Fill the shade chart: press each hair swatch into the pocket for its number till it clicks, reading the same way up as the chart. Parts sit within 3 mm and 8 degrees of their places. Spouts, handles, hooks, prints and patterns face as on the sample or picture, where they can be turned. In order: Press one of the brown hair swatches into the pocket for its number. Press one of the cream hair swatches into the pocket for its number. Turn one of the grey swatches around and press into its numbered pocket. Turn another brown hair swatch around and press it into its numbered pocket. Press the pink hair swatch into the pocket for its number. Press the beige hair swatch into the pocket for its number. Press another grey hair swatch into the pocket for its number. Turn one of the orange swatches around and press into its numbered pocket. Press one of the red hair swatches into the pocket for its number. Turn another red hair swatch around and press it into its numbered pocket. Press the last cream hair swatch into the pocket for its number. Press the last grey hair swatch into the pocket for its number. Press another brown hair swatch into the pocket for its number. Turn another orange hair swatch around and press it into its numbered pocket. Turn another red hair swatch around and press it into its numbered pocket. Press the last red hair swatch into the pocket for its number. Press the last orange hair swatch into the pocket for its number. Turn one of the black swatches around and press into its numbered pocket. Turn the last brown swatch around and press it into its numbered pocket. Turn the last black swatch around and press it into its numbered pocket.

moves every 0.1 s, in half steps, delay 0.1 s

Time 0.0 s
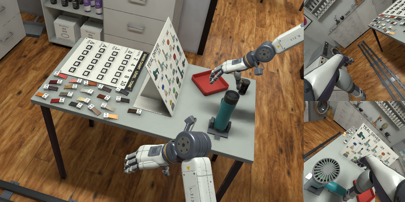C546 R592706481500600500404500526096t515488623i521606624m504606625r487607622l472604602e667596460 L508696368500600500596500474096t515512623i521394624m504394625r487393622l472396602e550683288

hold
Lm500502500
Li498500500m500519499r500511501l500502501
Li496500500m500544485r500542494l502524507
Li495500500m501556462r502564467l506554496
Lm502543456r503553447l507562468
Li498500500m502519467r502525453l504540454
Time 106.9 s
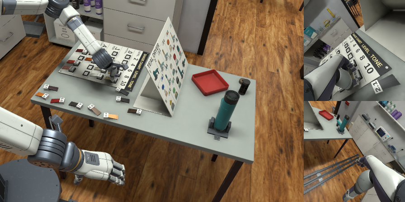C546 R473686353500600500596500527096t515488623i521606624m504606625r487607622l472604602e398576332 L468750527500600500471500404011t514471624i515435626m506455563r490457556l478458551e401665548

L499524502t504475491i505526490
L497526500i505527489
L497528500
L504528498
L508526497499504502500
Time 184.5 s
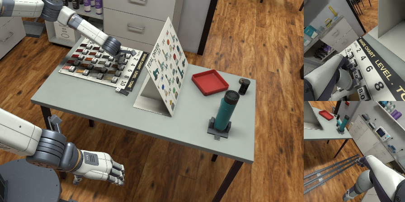C546 R472686353500600500596500527096t515488623i521606624m504606625r487607622l472604602e397576333 L475751553501600500475501403011t515472624i515436625m507455563r490457556l478458551e394673552

Lt503475491i505527489
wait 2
L500514500t501487497i502514496
L500504500t501500500i500500501
L500500500t500502500i500498500
L500498500t500504500i500496500
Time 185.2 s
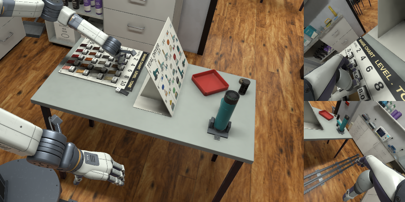C546 R473686353500600500596500527096t515488623i521606624m504606625r487607622l472604602e397576333 L475750553500600500475500403013t514473624i515435626m507455563r490457556l478458551e394673552

L500486500t500506500i500493499m500500502r500501502l500501501
L498474499499502502500t501505500i500493499m500502506r501503503l500501503
L499466492500520503500t501502501i500496500m500502507r500502506
L500466484502540504500t501500500m499501508r500501504l501502506
L501470474502560504500i500501500r500500503l501500503e473470532
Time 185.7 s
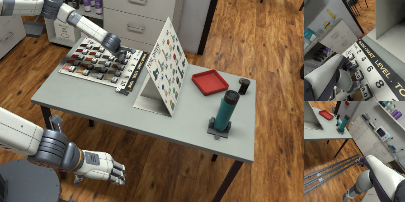C546 R473686353500600500596500527096t515488623i521606624m504606625r487607622l472604602e397576333 L475745552499600500467500406022t515479624i515428625m507457569r490460560l478459554e393671554

L498478469502572504500t500499500m499500504r500500502l500500503e469470534
L499484465503578505500i500501500m500500502r500500502l500500502e468474531
L499488465505578504500r500500502l500500502e471476528
L499490465505578504500r500500502
L499490465503578503500r500500502l501500501
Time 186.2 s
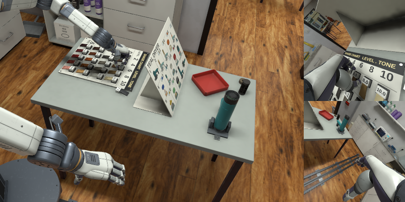C546 R473686353500600500596500527096t515488623i521606624m504606625r487607622l472604602e397576333 L474740543496600506414500449020t515478624i515428626m506457574r490460564l478460558e384663563

L499492465504580501500r500500502
L499494467506578500500
L497496466506578500500l500501501e494472510
L496496468506578500500
L497496466506580500500
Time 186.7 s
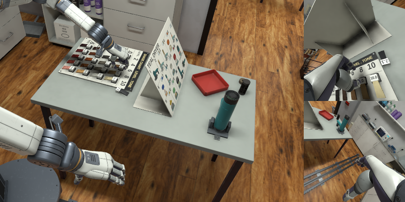C546 R473686353500600500596500527096t515488623i521606624m504606625r487607622l472604602e398576333 L474739536501599511400500508020t515478624i515428626m506457574r490460566l479461560e381659566

L496498465506578500500e521462497
L498496469504570498500e521470494
L498498475504564495500
L498500475504564495500e498528496
L496502471504570495500e494556492
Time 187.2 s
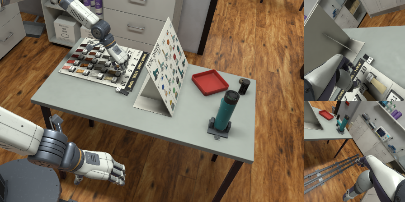C546 R473686353500600500596500527096t515488623i521606624m504606625r487607622l472604602e398576333 L474738528510599513423500564020t515478624i515428626m506457574r490460566l479461560e384652565

L495500469503576497500
L496502468501578496500
L497504466501580493500
L497506466501580493500
L496508471501578493500e544518464
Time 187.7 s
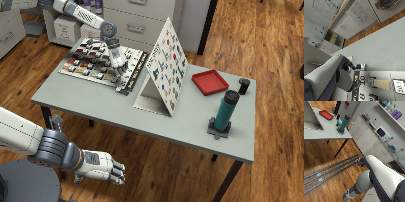C546 R473686353500600500596500527096t515488623i521606624m504606625r487607622l472604602e398576333 L473739520520598504477500597020t515478624i515428626m506457574r490460566l479461560e386663561

L498510475500570494500
L500510479500560494500
L500512482500546497500
L500514487500532497500
L501514493501518498500
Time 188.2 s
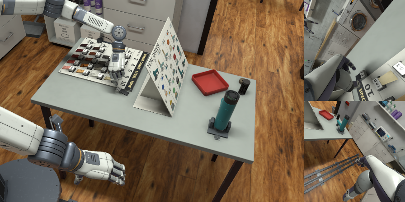C546 R473686353500600500596500527096t515488623i521606624m504606625r487607622l472604602e398576333 L473741514524597492529501596020t515478624i515428626m506457574r490460566l479461560e396668552

L500512497501510498500
hold
hold
hold
L500520494
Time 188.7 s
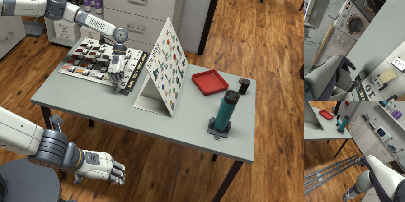C546 R473686353500600500596500527096t515488623i521606624m504606625r487607622l472604602e398576333 L473743513524597491535500594020t515478624i515428626m506457574r490460566l479461560e398669549

L502538489
L502546489
L504536493
L498524493500496500500
L498510490500490500500
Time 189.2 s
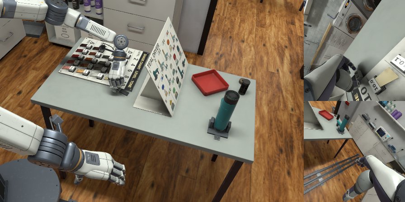C546 R473686353500600500596500527096t515488623i521606624m504606625r487607622l472604602e398576333 L473751511524597491535500594020t515478624i515428626m506457574r490460566l479461560e400673546

L493502489500484500500e484494518
L493500486500482500500t500495500i500506500
L495502490500486500500
L500504494t500495500i500506500
Lt500495500i500506500
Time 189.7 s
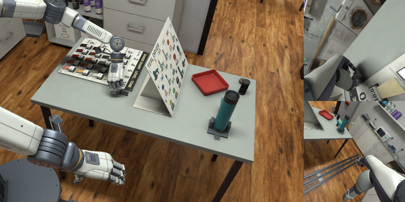C546 R473686353500600500596500527096t515488623i521606624m504606625r487607622l472604602e398576333 L472752508525597494524500597014t515474624i515433626m506457574r490460566l479461560e397673549

L500502500t500500499i500502500
Lt501495499i501506499l500500499
Lt501490498i501510497m500500497r500500497l501500497
Lt502486497i502513496
L500498500t501487497m500500497r500500497
L500484500t501486496i502514496m500500497r500500497l501499497
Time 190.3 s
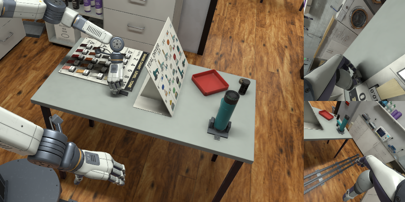C546 R473686353500600500596500527096t515488623i521606624m504606625r487607622l472604602e398576333 L472752508525597494524500597011t515472624i515435625m506457571r490460563l479461557e397674549

L500470503500498500500m500500497
L499460517500482500500m500500497r500500497
L495460530500462500500m500500497r500500497l500500498
L494466547500442500500e443468557
L492474556500432500500m500500497r500499497l500500498e439466556
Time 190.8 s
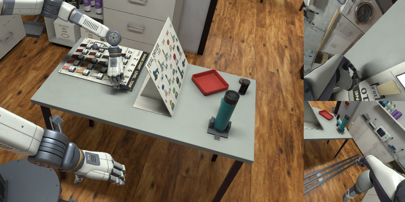C546 R473686353500600500596500527096t515488623i521606624m504606625r487607622l472604602e398576333 L472745512525597499507500600011t515472624i515435625m506457567r490460559l479460554e393670554

L491480560500426500500e440464551
L492484559498426499500e448462542
L493488557500426500500m500499498r499499499l500499499
L494490556500428500500
L494492553500432500500
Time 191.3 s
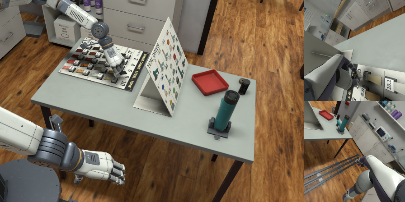C546 R473686353500600500596500527096t515488623i521606624m504606625r487607622l472604602e398576332 L470740528521597514446499584011t515472624i515435625m507456564r490459557l479460552e379660566

L494492550498436499500m500499499r500499499l500499499e471490515
L496494551500434500500e462524510
L495496559500428500500e464536506
L498494564500424500500
L497494566501424498500
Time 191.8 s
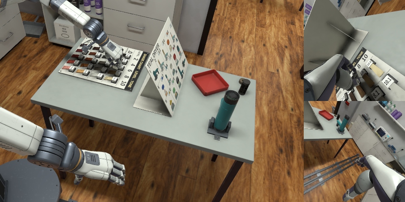C546 R473686353500600500596500527096t515488623i521606624m504606625r487607622l472604602e398576332 L468739544508597524406499535012t515472624i515435625m507455563r490458556l478458551e370661570

L498496564501422498500
L495498564501422498500
L496500563500424500500
L497502566502424501500e523512488
L497504566502424501500e531510485
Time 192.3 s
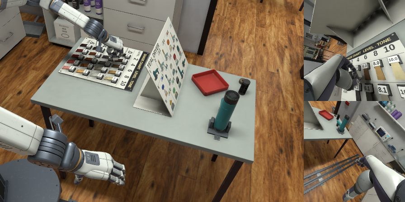C546 R473686353500600500596500527096t515488623i521606624m504606625r487607622l472604602e398576332 L466738558494597524403500476012t515472624i515435625m507455563r490458556l478458551e370665568

L497504566502422501500e537512482
L494506566500422500500e538518477
L494510566502424501500e541516474
L494514563502428501500e543514471
L496516557502434501500
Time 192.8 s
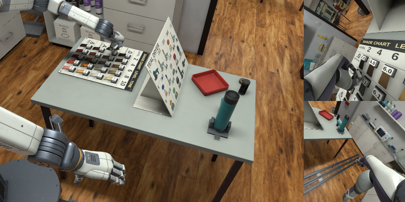C546 R473686353500600500596500527096t515488623i521606624m504606625r487607622l472604602e398576333 L464740576478597514443500418012t515472624i515435625m507455563r490458556l478458551e381669562

L497520547500446500500
L496524536500460500500
L495524525502472501500
L500518513502484501500
L502512504
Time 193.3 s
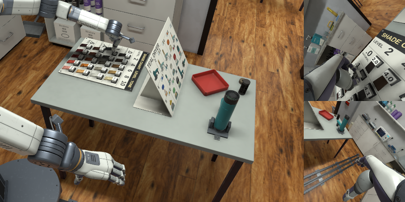C546 R473686353500600500596500527096t515488623i521606624m504606625r487607622l472604602e398576333 L463745584474596507473499404012t515472624i515435625m507455563r490458556l478458551e388672557

hold
L500502500
hold
hold
L502508501500508500500t501484496i502516495r500499500
L503516503501516498500t502483495i503517494
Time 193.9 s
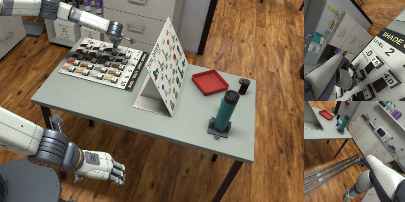C546 R473686353500600500596500527096t515488623i521606624m504606625r487607622l472604602e398576333 L463746584474596507473500404012t515472624i515435625m507455563r490458556l478458551e389673555

L503518503t502482495i503518494
L504512501500506500500
L503508497
L502504494
L500504494
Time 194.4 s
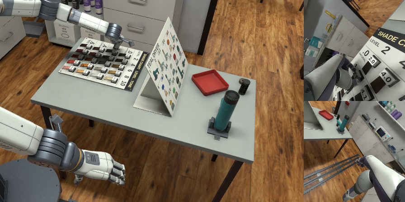C546 R473686353500600500596500527096t515488623i521606624m504606625r487607622l472604602e398576333 L464749584475596509466500406012t515472624i515436625m507455563r490457556l478458551e388674555

L498506496
L500506500
L499508502
L499506502
hold
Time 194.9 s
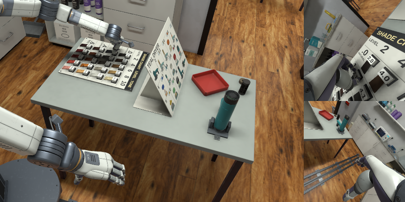C546 R473686353500600500596500527096t515488623i521606624m504606625r487607622l472604602e398576333 L464750584475596509466500406012t514472624i515436625m507455563r490457556l478458551e388675555

hold
hold
L499516502t503475491i504524491
L497526500t504473490i505525490
L497530500
L497530500t504474491i504526490
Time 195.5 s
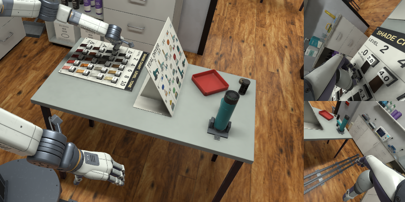C546 R472686353500600500596500527096t515488623i521606624m504606625r487607622l472604602e398576333 L464751584476597509466500406011t514471624i516436625m507455563r490457556l478458551e389675554

L503532500
L504532498
hold
hold
hold
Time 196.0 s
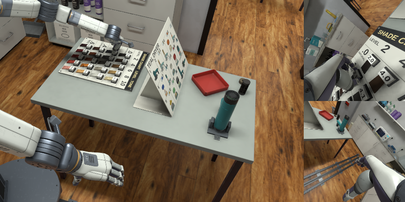C546 R472686352500600500596500527096t515488623i521606624m504606625r487607622l472604602e398576333 L463751584476597510468501405011t515472624i520436625m507455563r490457556l478458551e389676554

L503516500t501486497i499514496
L503504500t499500500i500501500
L504500501t500502500i501498500
L503498500t500504500i501496500
L501486498i501496500
L500470500t501500500i501500500e497480513
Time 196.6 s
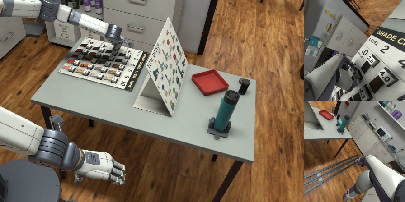C546 R473686353500600500596500527096t515488623i521606624m504606625r487607622l472604602e398576333 L464751584475596509467500406016t515475624i520434626m507455563r490457556l478458551e388675555

L500452500t500510500i499490500m500501504r500502503l500500502
L499440502i497490500m500502507r500503504l500501503
L500426500i496490500m500502507r500502506l501502506
L499416502i496496500m500501507
L500418500m500500505r500500503l500500503
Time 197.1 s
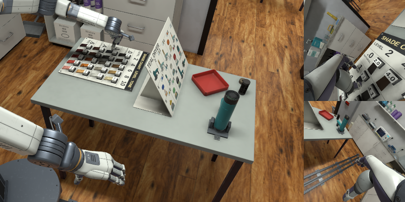C546 R473686353500600500596500527096t515488623i521606624m504606625r487607622l472604602e397576333 L464738584475596509466500406030t515484624i518423626m507457569r490460560l478460554e386669559

L500428500r500500502l500500502
L500444500r500500502l500500502
L499456502r500500502
L500474500i499499499m500500501r500500502e500482506
L501484498l500500501
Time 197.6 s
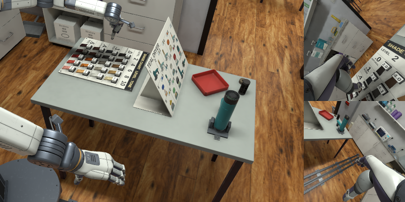C546 R473686353500600500596500527096t515488623i521606624m504606625r487607622l472604602e397576333 L463721584475596509466500406032t515486624i516421626m507457574r490460565l478460559e384662563

Lr500500501
hold
hold
hold
hold
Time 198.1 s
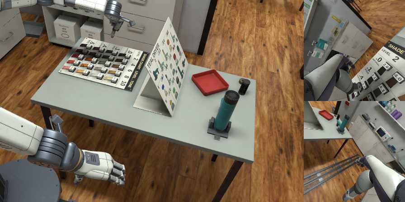C546 R473686353500600500596500527096t515488623i521606624m504606625r487607622l472604602e397576333 L464719584475596509466500406032t515486624i515420625m507457574r490460566l478460559e384662563

L500500500
hold
hold
hold
hold
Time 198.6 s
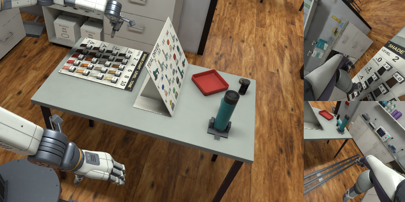C546 R473686353500600500596500527096t515488623i521606624m504606625r487607622l472604602e397576333 L464719584475596509466500406032t515486624i515420625m507457574r490460566l478460559e384662563

done
